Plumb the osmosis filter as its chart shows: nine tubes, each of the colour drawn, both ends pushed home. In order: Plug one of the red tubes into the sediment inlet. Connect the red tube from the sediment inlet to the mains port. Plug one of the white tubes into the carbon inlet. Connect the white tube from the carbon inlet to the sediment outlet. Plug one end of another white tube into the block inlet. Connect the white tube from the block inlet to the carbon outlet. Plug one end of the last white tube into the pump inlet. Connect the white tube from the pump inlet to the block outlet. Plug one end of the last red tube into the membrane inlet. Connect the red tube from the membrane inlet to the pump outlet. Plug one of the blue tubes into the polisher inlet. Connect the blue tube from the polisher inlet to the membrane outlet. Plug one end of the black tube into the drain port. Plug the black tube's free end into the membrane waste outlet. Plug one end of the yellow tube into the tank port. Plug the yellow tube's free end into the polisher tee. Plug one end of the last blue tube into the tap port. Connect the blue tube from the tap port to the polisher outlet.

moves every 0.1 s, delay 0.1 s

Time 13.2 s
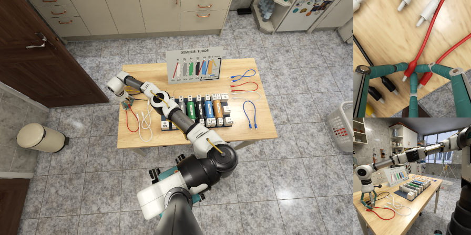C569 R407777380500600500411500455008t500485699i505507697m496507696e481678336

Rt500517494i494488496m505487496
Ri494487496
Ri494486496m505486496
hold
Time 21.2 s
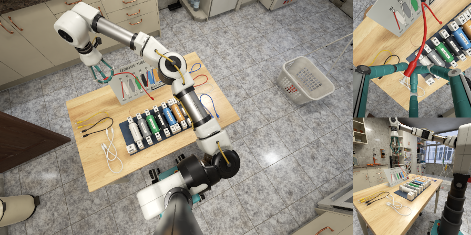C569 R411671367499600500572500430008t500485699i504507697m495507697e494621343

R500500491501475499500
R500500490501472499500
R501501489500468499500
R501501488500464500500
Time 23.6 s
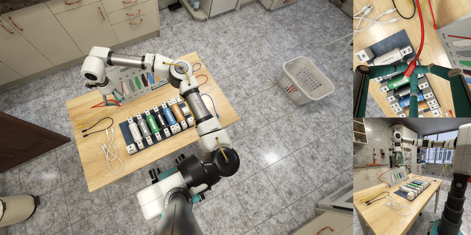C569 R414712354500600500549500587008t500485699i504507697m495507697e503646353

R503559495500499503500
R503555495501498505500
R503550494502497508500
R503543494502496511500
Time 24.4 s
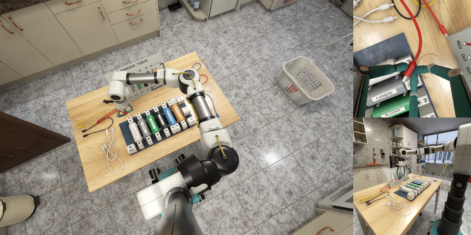C569 R415744351483599503543505590008t500485699i504507697m495507697e515663356

R501513493507491527500
R501509493508490528500
R501509493509490529500
R500508493510491528500
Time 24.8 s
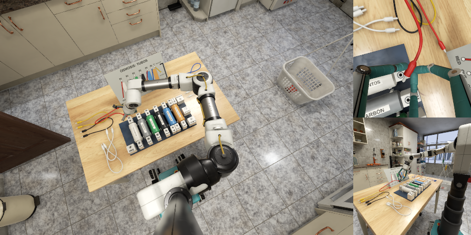C569 R413749350455589507531508595008t500485699i504507697m495507697e533671358

R500509493510492526500
R499507494509493523500
R499507495508494519500
R499507496506495516500
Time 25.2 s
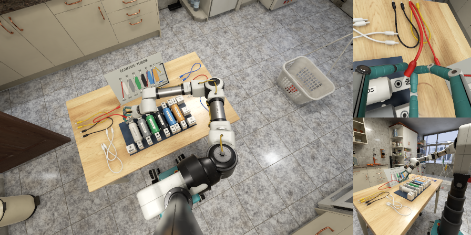C569 R411751348430570510519505598008t500485699i504507697m495507697e548680355

R500507496505496513500
R500506497504497510500
R500504497503498507500
hold
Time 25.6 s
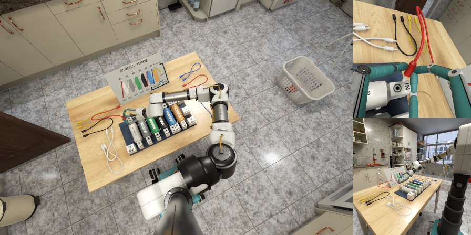C569 R410752348419557510514501599008t500485699i504507697m495507697e554687352

hold
R500500499
hold
hold
hold
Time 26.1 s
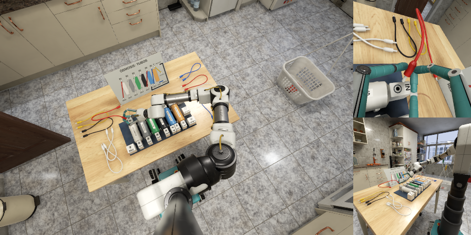C569 R410753347417554510513500599008t500485699i504507697m495507697e555689351

hold
R500499500
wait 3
R505503496502500503500t500520493i486487493m514487493
R511508494503500507500t500522492i483486491m517486491
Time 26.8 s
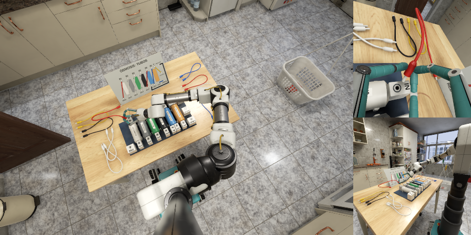C569 R410753348417554510513500599008t500485699i504507697m495507697e556689351

R513511493503499508500t500523492m517485491
R510511495503499507500
R503509497
R499509499
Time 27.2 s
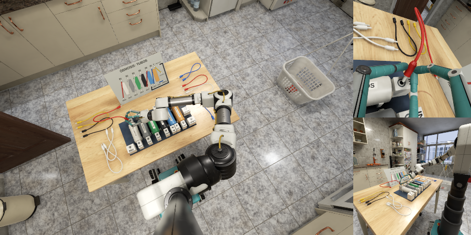C569 R413756347413548511512498599008t500485699i504507697m496507696e561694348

R498506499
R500504499
R503501499500501499500
R505500499500501497500
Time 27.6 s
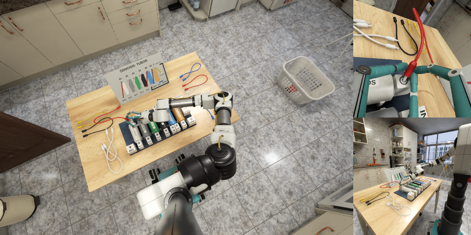C569 R413758346412546511512498599008t500485699i504507697m496507696e561696346

R507500499499500496500
R508500499499500496500e502484507
R509499499500500496500e503485507
R510500499500500496500e504487505
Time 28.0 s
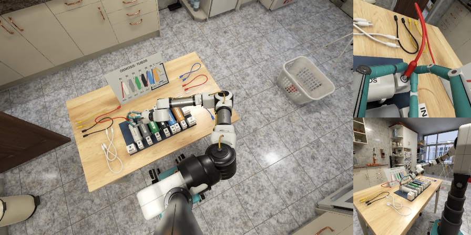C569 R415758347413549511512498599007t500485699i504507697m496507696e562694347

R509501499500500496500
R507501500
hold
hold
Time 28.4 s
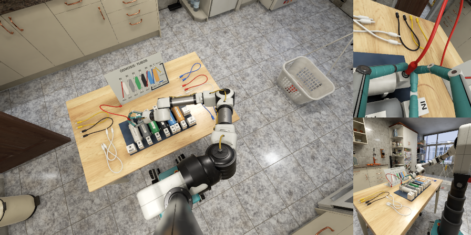C569 R417758346415551511512498599007t500485699i504507697m496507696e563691349

hold
hold
hold
hold
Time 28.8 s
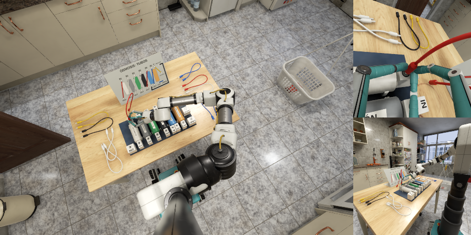C569 R418758347415552511512498599007t500485699i504507697m496507696e563691349

hold
hold
hold
hold
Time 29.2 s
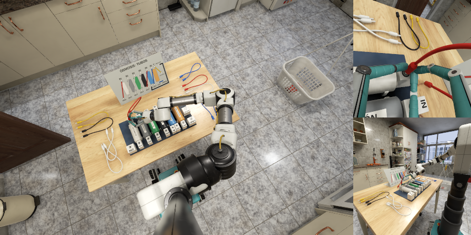C569 R418758347415552511512498599007t500485699i504507697m496507696e563691349

R500500499502500497500i483485490
R499500498503500496500
R499502499503500496500
R500505499503500497500
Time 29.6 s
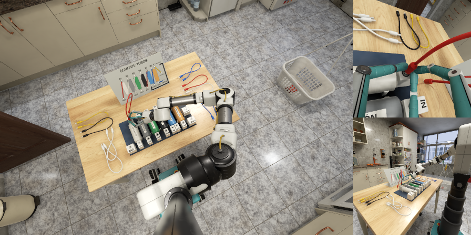C569 R418758346416553512512497599007t500485699i504507697m496506696e562691349

R501507500
R501509500
R501508500
hold
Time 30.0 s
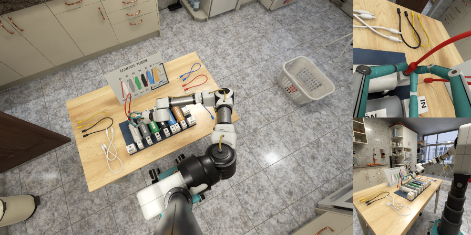C569 R417759347417554513512494599007t500485699i504507697m496506696e561692349

hold
hold
hold
R501501500
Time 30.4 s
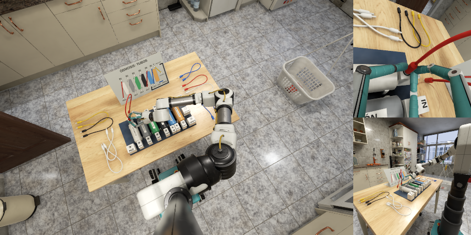C569 R417759347417554513512494599007t500485699i504507697m496506696e561692349

R501499500t500521492i482485490m517487490
Rt500507497i494495497m506495497
Rt500499500i501500500m500501500
Rt500499500i501501500m499501500
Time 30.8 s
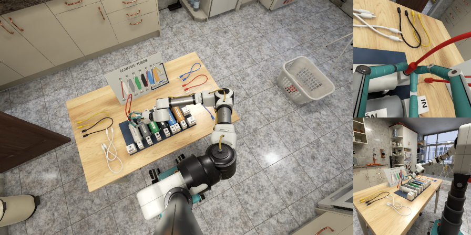C569 R418759347417555513512494599008t500485699i504507697m496506696e562692349

Rt500499500i502501500m499501500
Rt500499500i502501500m498501500
Rt500499500m498501500
Rt500499500
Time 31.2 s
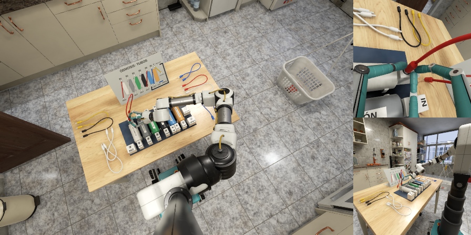C569 R418759347417555513512494599013t500481699i507509697m494507697e562691349

R499498498
R498492498499500497500m499501500
R497485497499500493500m499501500
R495478496498500484500t500501500i504501501m496502501
R494476496497500476500i506501502m494501502
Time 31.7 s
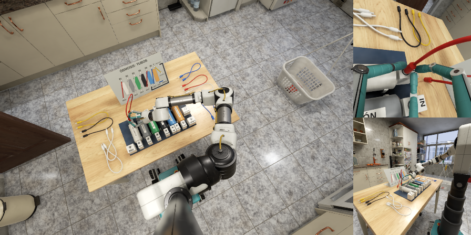C569 R418758346419557513512494599015t500481699i507509697m493508697e560689350

R493476496496500471500i506500502m494501502
R492481497495500468500i505500501m495500501
R493486496495500468500m497500501
R492490498495500467500i503500500m497500501
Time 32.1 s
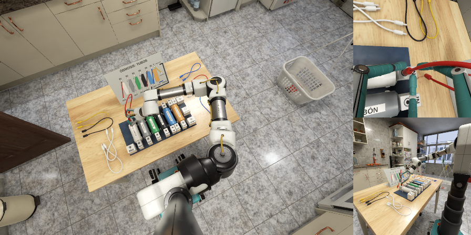C569 R417752346439579510511495599021t500482699i514509699m486509699e545675357

R492493498495500468500t500499500
R491495499495500468500
R491497499495500468500
R492497499496500469500t500502500i499499500m502499500
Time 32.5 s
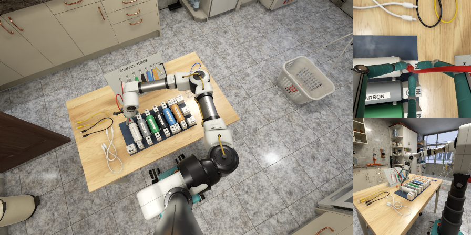C569 R417751345476597504509498600025t500481699i516509699m484509699e517664357

R494497498497500478500t500504500i497498500m504498500
Rt500504500
Rt500504500i497498500m504498500
Rt500504500i497498500m504498500
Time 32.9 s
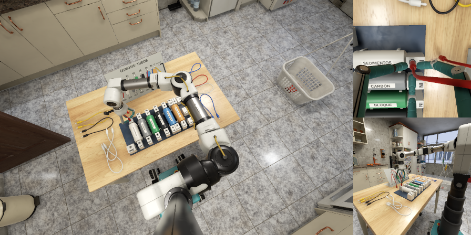C569 R418751345500600500509500600019t500484699i514508699m487508699e505662353

Rt500504500i497498500m504498500
Rt500504500i497498500m504497500
Rt500504500i497498500m504497500
Rt500504500i497498500m504497500
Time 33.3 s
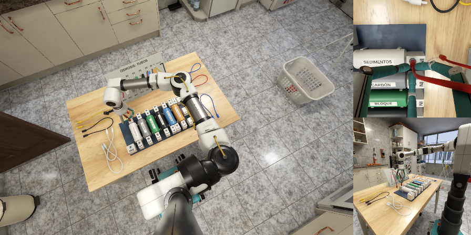C569 R418751345500600500509500600008t500490699i510506699m492505699e505662353

Rt500504500i496498500m504498500
Rt500504500m505498500
Rt500505500i495498500m506497500
Rt500505500i495498500
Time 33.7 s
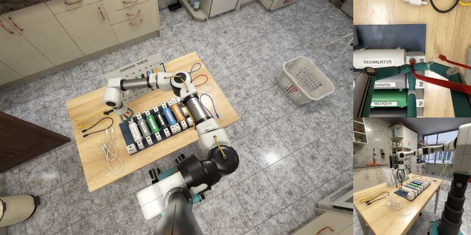C569 R417751345500600500509500600003t500493700i509505700m494503700e505662353

Rt500506500i494497500m503499499
Rt500508499i493497499
Rt500512495i485492494m516491493
Rt500531483i460477476m541475475
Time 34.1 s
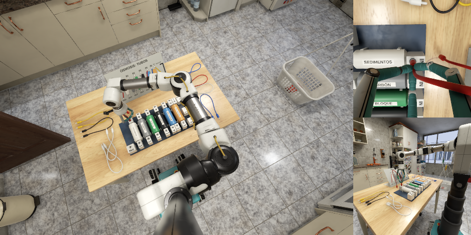C569 R417750345500600500509500600003t500496701i509506702m493505701e505662353

Rt500548470i441466454m560464453
R500501499t500553465i437465446m565461444
R500504499
R500509499i438465447
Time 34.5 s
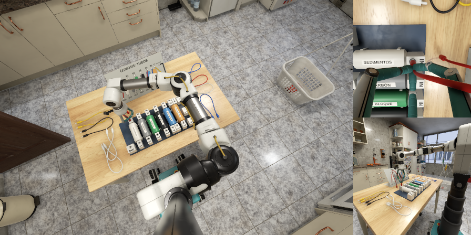C569 R417751345500600500509500600000t500496699i507503700m494505700e505662353

R500515499
R501521499i438465448m564462446
R501526499
R502528499i439466450m564462448
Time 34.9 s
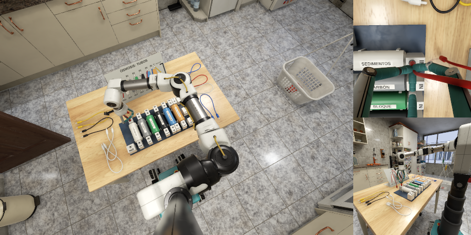C569 R417753346499600501509499600000t500495698i507502698m494504698e504664354

R502524500t500551471i441467454m562464452
Rt500547475i445470461m557466459
R502523500t500542480i450473468m553469466
R502521500t500538483i455476473m548472472
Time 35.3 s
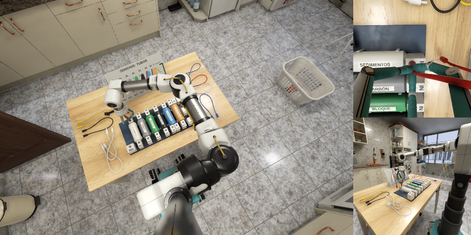C569 R415754347499600501509499600000t500496697i507502697m494504697e502665355

R502513500t500533487i461479479m542475478
R501505500t500528489i466482483m537478482
R501503500t500523492i472485487m531481486
Rt500519494i477488490m526484489
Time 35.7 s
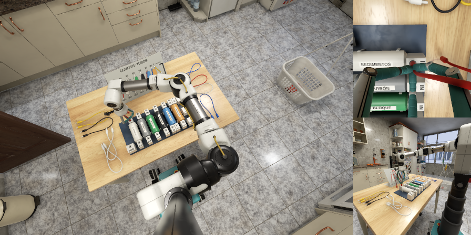C569 R416754346499600501509499600000t500496698i507503699m494505699e503664354

Rt500520493i475487489m527483488
Rt500521492i474486488m529482487
Rt500522491i472485487m530481486
Rt500523491i471485486m531480485
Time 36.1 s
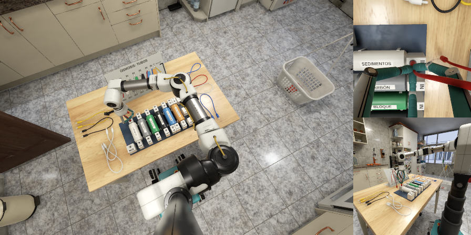C569 R417753346500600501509500600000t500496699i507503700m494505700e504664354

R500503500t500525490i470484485m533480484
R500498500t500526489i469483484m534479483
R500495500t500527489i467483483m535478482
Rt500528488i466482482m536478481
R500500499t500529487i464482480m537478479
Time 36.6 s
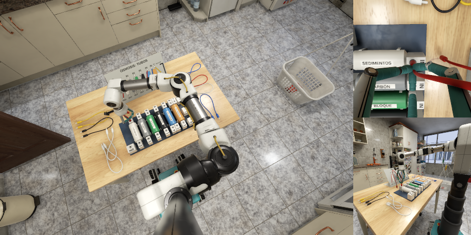C569 R417752345500600500509500600000t500496699i508502700m495504700e504663353

R500506499i462481479m538477478
Rt500529486i461481478m539477477
R500503499t500530485i460480477m540476476
R499501499t500527487i464482480m536478479
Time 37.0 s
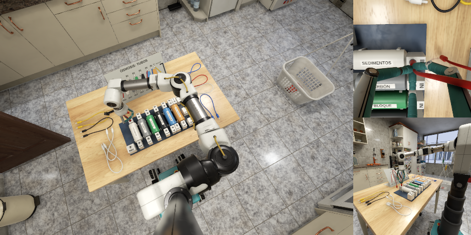C569 R417753345500600500509500600000t500497699i508502700m495504700e504664353

Rt500512494i479491490m520488490
R499501499t500496499i497501497m500499497
Rt500490501i503505500m493503500
Rt500489501i503506500m492504500
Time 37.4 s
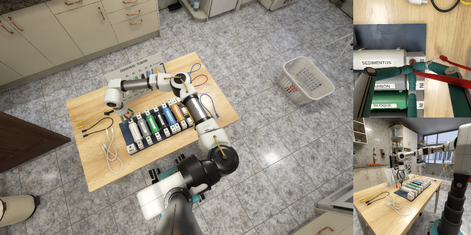C569 R417753345500600500509500600001t500495698i509502699m495504699e504663353

Rt500491502i503507501m492504501
Rt500498500i502503500m497502500
Ri501500500
R500494498t500496500i505502500m496502500
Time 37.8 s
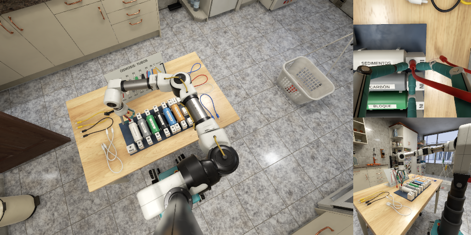C569 R417753345500600500509500600017t500485700i512508699m487508699e504664353

R500487499t500490500i509504500m492505500
R500477499
R500469499
R502464500500501500500
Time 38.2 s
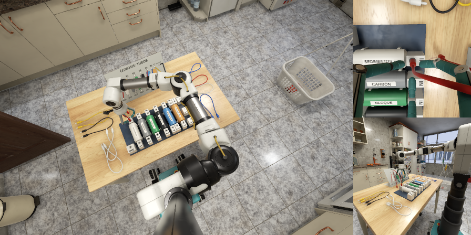C569 R417748345500600500509500600034t500476700i520512699m480512699e505662353

R507463501500504501500
R516465505499510502500t500501500i499500500
R527471509498517503500t500514496i483490495m517490495
R538478515497525505500t500502500i498499500m502499500e550490514
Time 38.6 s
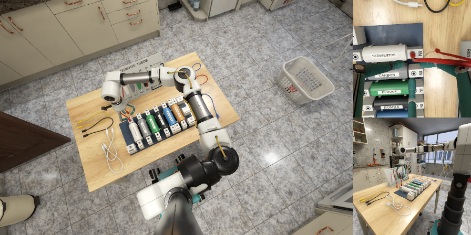C569 R421737346498600500515500599035t500476700i521512699m479512699e509656355

R547485519496531506500t500509498i489494497m511494497
R552490521495535506500t500496502i506504502m494503502
R552493523494538506500
R547496522492538506500i506503502m494503502
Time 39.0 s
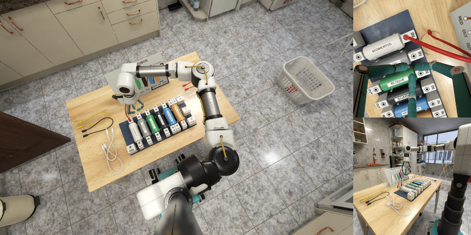C569 R435731352491600497549507587018t500483699i513508698m487508698e528653359

R541497522491539506500
R532498520491538506500
R523498518490538506500
R513499517490538506500
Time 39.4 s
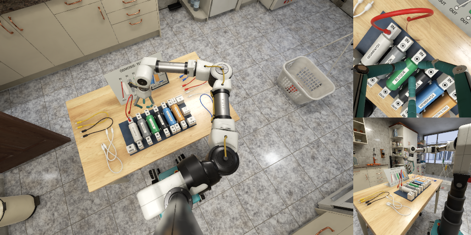C569 R448731360481598494581519556026t500481699i517510699m483510699e548655359

R503499515488538505500
R493501513487537505500e510506498
R483501511486537505500e502507499
R474503508486537504500
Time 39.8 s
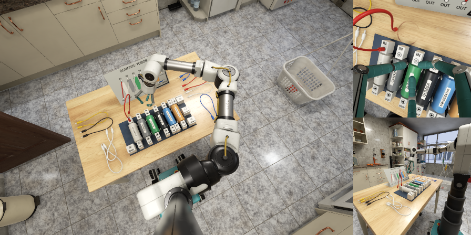C569 R447731365470595490595531508026t500480699i517510699m483510699e556658358

R465505506485537504500
R456511504484536504500
R449516502483536504500
R447525500483534504500
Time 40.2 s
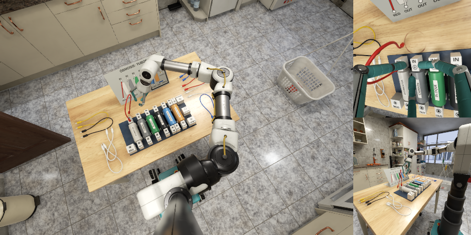C569 R435733367462592487589532468026t500480699i517510699m483510699e551661358

R447534499484532503500
R453541498485528503500
R461544498488523502500
R472540498492516502500
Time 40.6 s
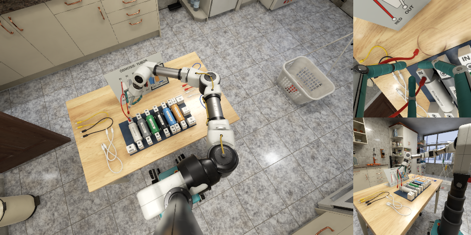C569 R418745367455588485570525433026t500480699i517510699m483510699e539670358

R482532498495510501500
R491521498498505501500
R496511498
hold
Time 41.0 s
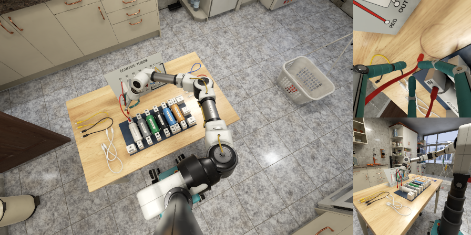C569 R412755367452586485561521424026t500480699i517510699m483510699e532678356

hold
hold
hold
hold
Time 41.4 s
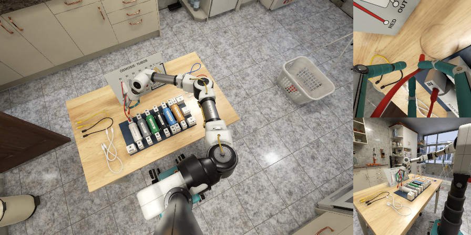C569 R412756367452586485561521424026t500480699i517510699m483510699e532678356

R506502497500501506500
R512505495500502512500
R520509493500504518500
R521510493501505521500
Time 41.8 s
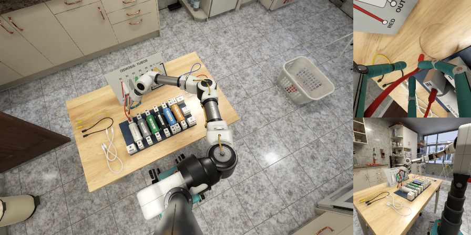C569 R415757366442581486557528423026t500480699i517510699m483510699e542683355

R514514493501504519500
R504516494501503514500
R493516494500502509500
R487515495500501504500
